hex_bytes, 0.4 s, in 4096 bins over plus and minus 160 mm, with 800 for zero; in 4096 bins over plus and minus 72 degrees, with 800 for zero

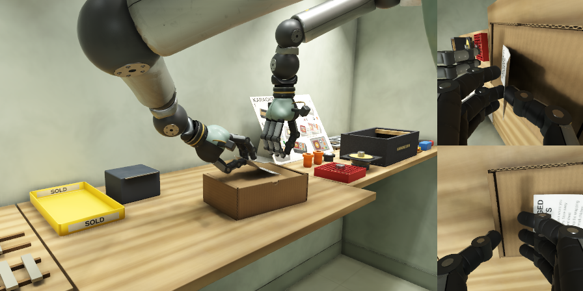R 179 185 907, 0 100 0, -84 1 -54, 20, tips 0 -20 145, 23 18 146, 0 18 146, -23 18 147. L 61 200 831, 72 52 47, -44 86 -27, 0, tips 0 1 141, 23 -20 146, 0 -11 143, -23 -20 146. Base. Camera 321, 0 19 98, 100 0 0

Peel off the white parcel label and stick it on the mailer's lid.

8059759A7800800800D6B8008008008008008008008008008008008007FE8608087937FB803FF9800800800800800800800800800800800800800800800
